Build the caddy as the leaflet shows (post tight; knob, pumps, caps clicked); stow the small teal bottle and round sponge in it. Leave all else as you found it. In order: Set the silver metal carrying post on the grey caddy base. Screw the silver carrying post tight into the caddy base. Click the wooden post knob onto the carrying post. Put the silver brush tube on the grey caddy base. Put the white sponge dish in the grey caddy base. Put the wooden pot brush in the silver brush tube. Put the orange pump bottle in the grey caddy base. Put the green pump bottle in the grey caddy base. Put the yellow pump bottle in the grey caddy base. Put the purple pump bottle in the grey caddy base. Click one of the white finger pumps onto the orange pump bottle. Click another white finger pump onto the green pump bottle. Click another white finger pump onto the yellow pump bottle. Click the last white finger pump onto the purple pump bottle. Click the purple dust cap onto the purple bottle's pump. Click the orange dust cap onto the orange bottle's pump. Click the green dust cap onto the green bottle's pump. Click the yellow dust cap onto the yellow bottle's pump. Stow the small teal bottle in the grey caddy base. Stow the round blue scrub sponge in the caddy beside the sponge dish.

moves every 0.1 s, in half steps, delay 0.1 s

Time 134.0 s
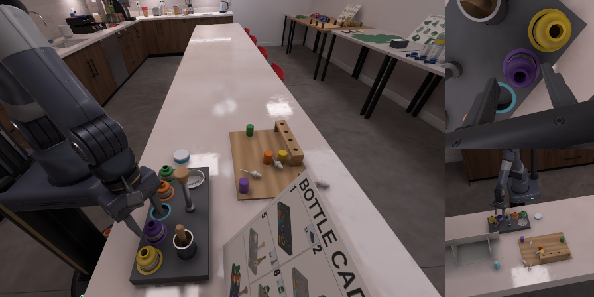C539 R450606317514599490443500418051e401483352

R537410493506498511500
R547406492506498513500
R552410493506496513500
R561416501509496515500
R569432512511496516500
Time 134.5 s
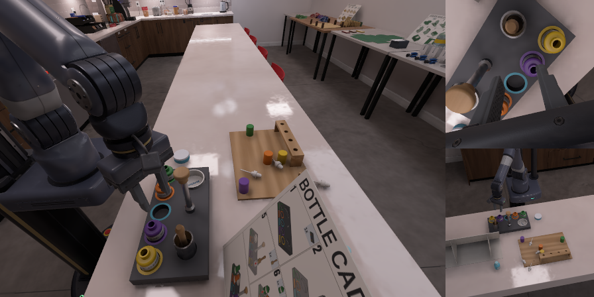C539 R461581316504600495445498417040e396481357

R579462531511496518500
R582496548509494519500
R578528559509496517500
R572548564508496513500
R567556565508496511500
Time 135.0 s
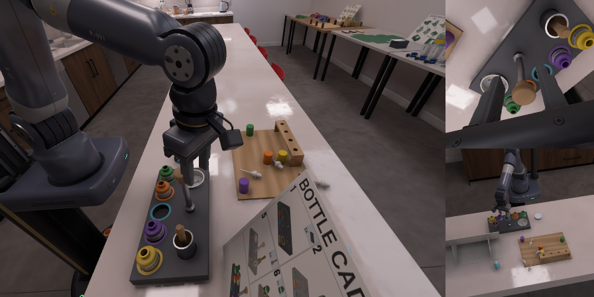C539 R482578327488599504449497414040e414488354

R564556564508496511500
R562556562508498511500
R562556562508498511500
R562556564510496510500
R562556564510496510500
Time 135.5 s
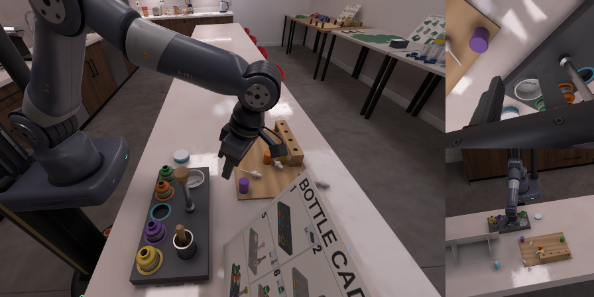C539 R500593344476597511452498412040e436503356

R564556562508498511500
R564556562508498511500
R560556562508498511500
R555556557508498511500
R536554544507498507500
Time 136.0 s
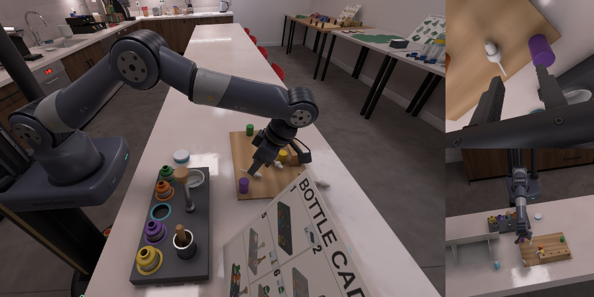C539 R517608361465592517454499411040e455529361

R517550527505498503500
R506530513
hold
hold
R498498498
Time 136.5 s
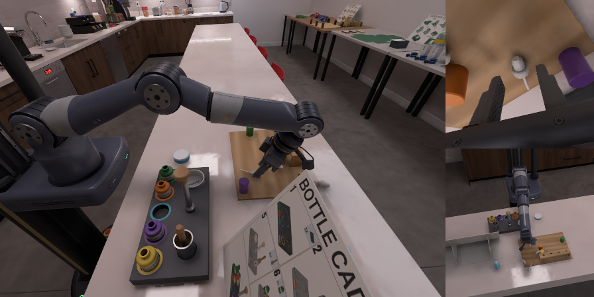C539 R521617367462591519455501411040e462545363

R496500499
R490508502
R484518503500502498500
R487526504
R491528504
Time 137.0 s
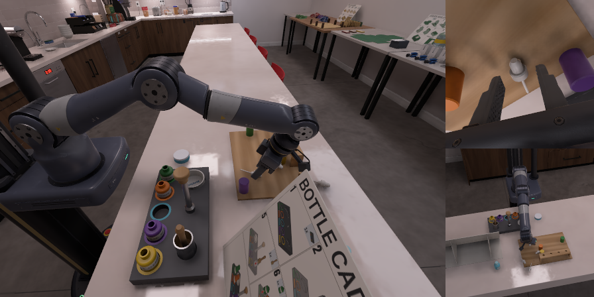C539 R519620367463591520455501411040e461542363

R494520503
R496508501
R496502499
hold
hold
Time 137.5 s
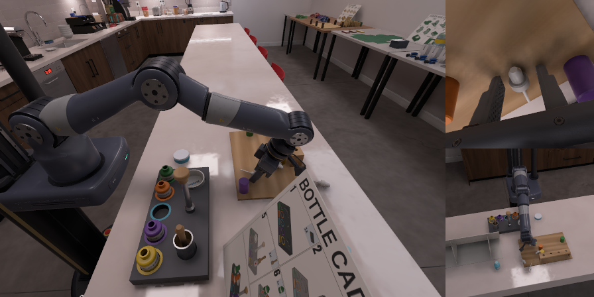C539 R518624368463591520455501411040e461542364

R500498500500500500460
hold
hold
hold
hold
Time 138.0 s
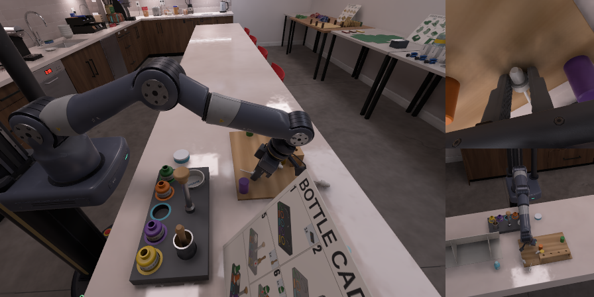C539 R519624368463591520454501411021e461543364

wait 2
R498496498
R498488498
R496468499
R494446499496502501500
R479434494484508501500
R461432489474512503500
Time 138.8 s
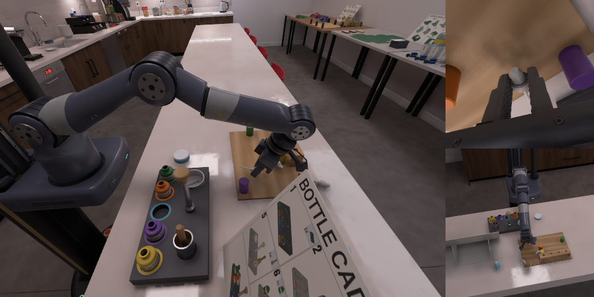C539 R518618367463591519454500411021e460539364

R451448486468514502500
R450470484465516500500
R450482484465516498500
R450484484465516496500
R450486484467518496500
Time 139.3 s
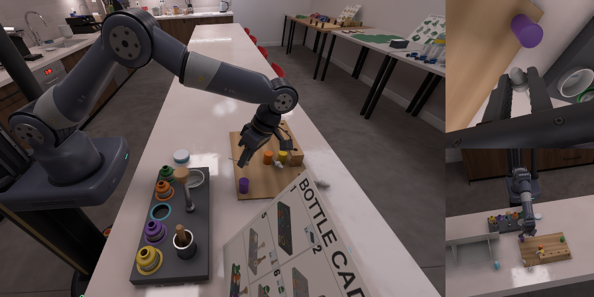C539 R507607364464593497442476422021e450519369

R450486484466518494500
R450486484466516494500
R451486486468516492500
R453486486468516490500
R450486484468516490500
